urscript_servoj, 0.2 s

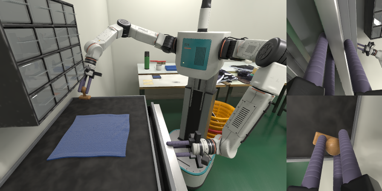R joints 123 51 44 88 90 49 -86, 775 -350 1040, 50 13 -85, 83 21 52, 30. L joints 102 30 12 92 130 -84 117, 705 183 909, 71 -71 0, 0 0 100, 37. Torso joints 781. Camera 1112 405 1370, -68 -60 -43, -66 75 0
servoj([2.1497, 0.8864, 0.7648, 1.5363, 1.5710, 0.8516, -1.5033]) # right
rq_move(190) # right
servoj([1.7723, 0.5228, 0.2168, 1.6037, 2.2715, -1.4673, 2.0451]) # left
rq_move(174) # left
set_torso([0.781])

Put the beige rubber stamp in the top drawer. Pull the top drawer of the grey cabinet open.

servoj([2.2085, 0.8829, 0.7343, 1.6729, 1.5168, 0.8440, -1.4047]) # right
rq_move(255) # right
servoj([1.7986, 0.5924, 0.1622, 1.6638, 2.2236, -1.5130, 2.0485]) # left
rq_move(253) # left
set_torso([0.783])
